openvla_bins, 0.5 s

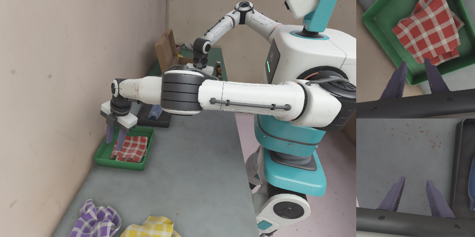R 94 -111 1036, -4 81 58, -96 -20 22, 50. L -251 99 789, -30 75 58, 82 52 -24, 41. Base. Camera 624, 4 -81 -58

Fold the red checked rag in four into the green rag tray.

128 128 128 128 128 128 99 125 128 133 106 186 163 87 128 128 128
